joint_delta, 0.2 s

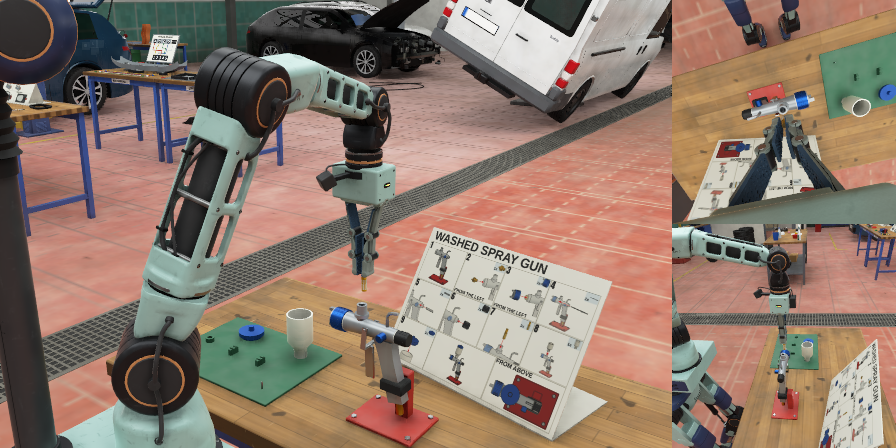R joints 44 17 53 96 -14 75 11, 479 -6 292, 0 0 -100, -1 100 0, 7. Torso joints 387. Base. Camera -471 -679 743, 75 58 -31, 61 -79 0

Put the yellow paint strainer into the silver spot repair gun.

R506494499525504479497493
